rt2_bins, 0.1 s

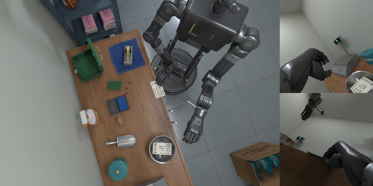R 352 -77 858, 98 -16 -12, 12 -2 99, 0, tips 15 41 125, 21 53 126, 4 55 126, -13 55 122, -28 53 110. L 617 164 1152, 75 3 -66, -66 -5 -75, 26, tips 15 -26 124, 21 -67 125, 4 -68 125, -12 -68 121, -28 -70 110. Camera 634 -110 2155, -12 -6 -99, -45 89 0

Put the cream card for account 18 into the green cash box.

0 128 128 130 128 128 128 255 128 132 126 127 125 126 129 127 127 128 127 128 128 128 128 128 128 128 128 128 128 186 128 128 128 128 128 128 128 128 128 128 128 128 128 128 128
